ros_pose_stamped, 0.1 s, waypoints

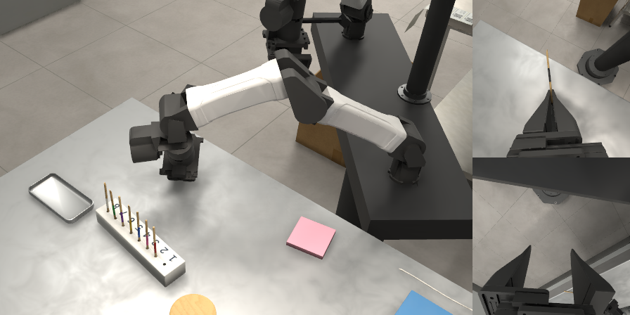R 270 27 107, 4 0 -100, -5 100 0, 75. L 547 216 14, -2 -52 -85, -100 8 -3, 4. Camera 499 1192 885, -5 -73 -68, -100 4 4
right_pose: {position: {x: 0.2699, y: 0.0268, z: 0.1065}, orientation: {x: -0.024, y: 1.000, z: 0.000, w: 0.020}}
right_gripper: {position: 0.0750}
left_pose: {position: {x: 0.5468, y: 0.2162, z: 0.0140}, orientation: {x: 0.649, y: -0.710, z: 0.193, w: 0.192}}
left_gripper: {position: 0.0038}

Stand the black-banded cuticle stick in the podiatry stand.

right_pose: {position: {x: 0.2700, y: 0.0269, z: 0.1064}, orientation: {x: -0.024, y: 1.000, z: 0.000, w: 0.019}}
left_pose: {position: {x: 0.5478, y: 0.2162, z: 0.0143}, orientation: {x: 0.649, y: -0.710, z: 0.195, w: 0.192}}
left_gripper: {position: 0.0000}
